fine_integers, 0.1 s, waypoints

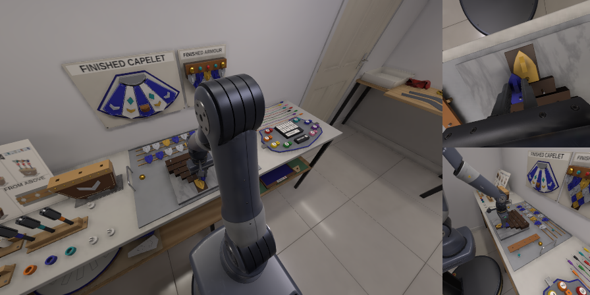R 411 2 59, 0 0 -100, 1 100 0, 21. Base. Camera 12 115 675, 61 -33 -72, -48 -88 0
41085,230,5925,-220,-31396,-24,2089,0,0,0

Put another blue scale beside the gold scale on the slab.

44470,2298,8263,4,-31411,-90,2089,26,6,-1
